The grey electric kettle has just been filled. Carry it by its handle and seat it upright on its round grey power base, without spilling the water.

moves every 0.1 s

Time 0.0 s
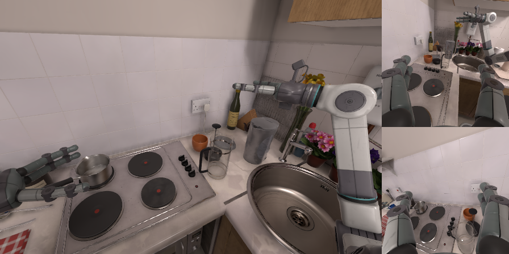C531 R547534372426507567567518572126t500425646i512574647m488574647e613612295 L437568314577507563564494423126t500575645i512426647m488426647e399632212

R499498498 L499499498
R497499502498500499500t500506500i500494500m500494500
R493501509496501498500t500512500i500489500m500489500
R490505518492502496500i500489500m500489500
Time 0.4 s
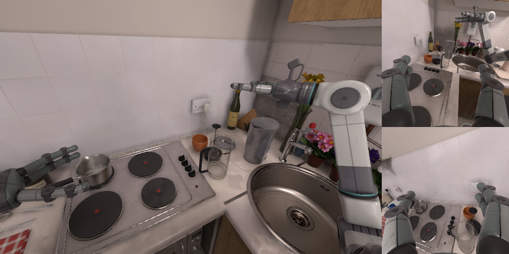C531 R546535374426510567567519572120t500431646i512568647m488568647e615610296 L436568313577507563564494423126t500575645i512426647m488426647e399632212

R488507525489503495500t500510499i500490499m500490499
R492510530486504493500t500507500i500489500m500489500
R497512532485505492500t500506500i500489500m500489500
R504513532484507491500t500505500i500488500m500488500
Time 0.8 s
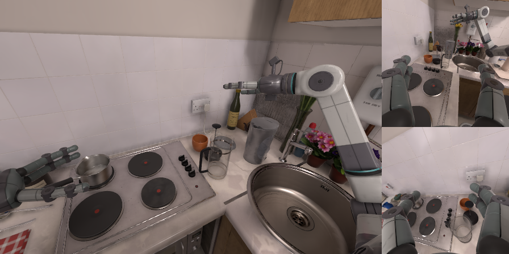C531 R543541388433532567574526562094t500442646i512553647m488553647e622594301 L436569313577507563564494423126t500575645i512426647m488426647e399632212

R509513529485508491500t500506500i500489500m500489500
R513513526486508491500t500507500i500489500m500489500
R516513525486509490500t500508500i500489500m500489500
R519513523487510490500t500509500i500495500m500495500
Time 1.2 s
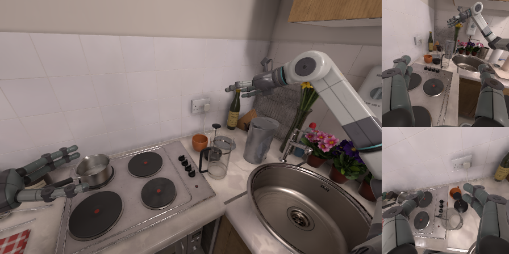C531 R549547400447554565584526547073t500450646i512540647m488540647e627575303 L436569313577507563564494423126t500575645i512426647m488426647e399632212

R521513521487511490500t500509500i500495500m500495500
R522512518488511490500t500509500
R523511518489512490500t500497500i500499500m500499500
R524512517490513490500t500507499i500491499m500491499
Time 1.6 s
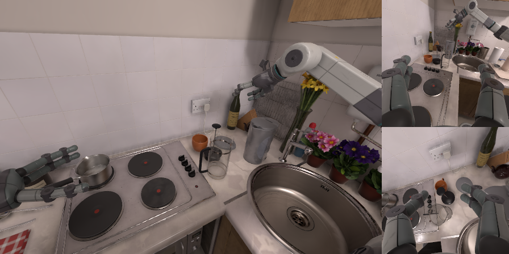C531 R559553408466571561594521529065t500456646i512538647m488538647e629550301 L436569313577507563564494423126t500575645i512426647m488426647e399632212

R524512515491514490500t500503500i500499500m500499500
R524512515492515490500
R524512514493515491500t500502500
R525512514493516492500
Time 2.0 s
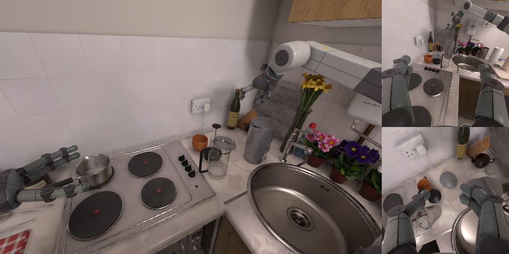C531 R570560415488581557599510507058t500461646i512536647m488536647e624533302 L436569313577507563564494423126t500575645i512426647m488426647e399632211

R525512513494517492500
R525511512495517493500
R525511511496517494500
R526511510496518494500
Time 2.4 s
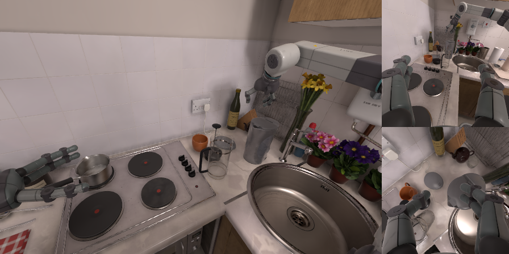C531 R581565420509585551598500482058t500461645i512537647m488537647e617523305 L436569313577507563564494423126t500575645i512426647m488426647e399632211

R527512511496519495500
R526512511497519496500e480493516
R526512510498519497500e482498517
R527512509498519497500
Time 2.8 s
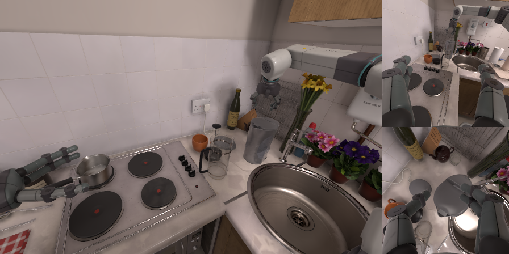C531 R591570425525587543591494459058t500461645i512537647m488537647e610520311 L437569313577507563564494423126t500575645i512426647m488426647e399632211

R527511509498519498500
R527512509498519499500
R527512509499519500500
R528513508499519501500
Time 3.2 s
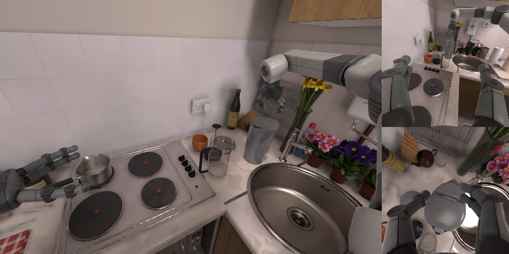C531 R602576429536587532577492437058t500461645i512537647m488537647e602521318 L437569313577507563564494423126t500575645i512426647m488426647e399632211

R529513508499519502500
R528514508500518502500
R526514507500516503500
R522513504500514503500
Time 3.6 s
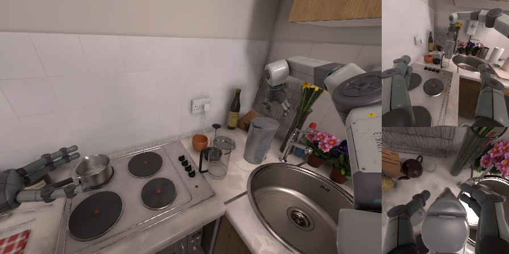C531 R615584433540590520556493418058t500461645i512537647m488537647e595528326 L437569313577507563564494423126t500575645i512426647m488426647e399632211

R518511503500511502500
R511509501500508501500
R506507499500505501500
R502504498501503501500
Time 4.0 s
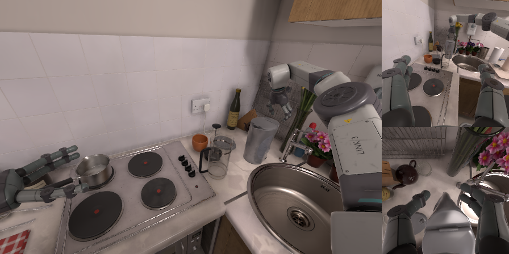C531 R620588434540590516548494412058t500461645i512537647m488537647e592535330 L436569313577507563564494423126t500575645i512426647m488426647e399632211

hold
R500498498
hold
hold
hold
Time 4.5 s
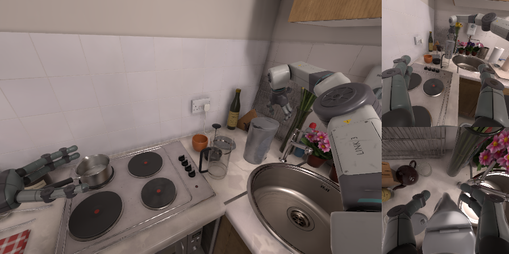C531 R620588434539591516547495412058t500461645i512537647m488537647e592535330 L436569313577507563564494423126t500575645i512426647m488426647e399632211

hold
hold
R499497496
R499496495
hold
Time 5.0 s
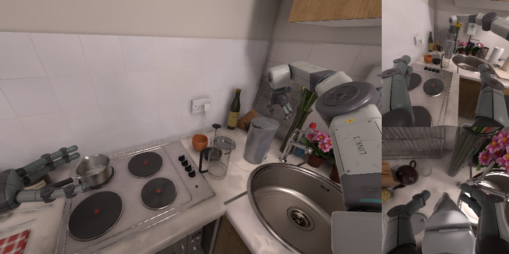C531 R620588434540590516547495412058t500461645i512537647m488537647e592534330 L437569313577507563564494423126t500575645i512426647m488426647e399632211

hold
hold
hold
R498503497t500501500i500499500m500499500
R497509495t500509499i500493499m500493499
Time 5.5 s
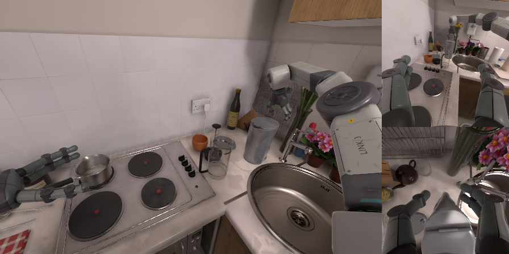C531 R620588434540590516547495412058t500462645i512536647m488536647e593534330 L436569313577507563564494423126t500575645i512426647m488426647e399632211

R496516494t500502500i500498500m500498500
R496519494t500506499i500495499m500495499
R496521494t500499500i500500501m500500501
R496520494
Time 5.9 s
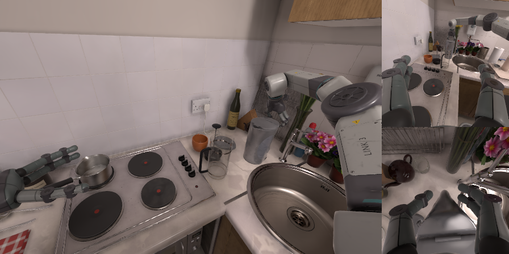C531 R618598432540590516547495412048t500467645i512532647m488532647e595534328 L437569313577507563564494423126t500575645i512426647m488426647e399632211

R496517495i500501500m500501500
R496515495t500502501i500497500m500497500
R497510496t500504501i500494500m500494500
R498506496i500495500m500495500
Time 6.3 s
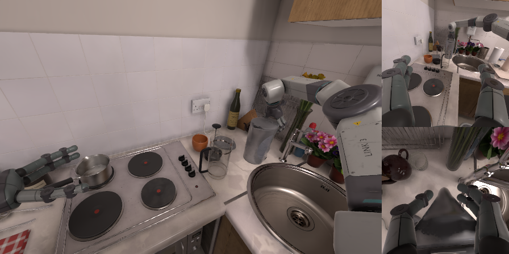C531 R617604431540590516547495412044t500468646i512530647m488530647e596535328 L436569313577507563564494423126t500575645i512426647m488426647e399632211

Rt500505500i500495500m500499500
Rt500506500i500494500m500501500
R499500498501501499500t500506500 L500499499
Rt500506500i500494500
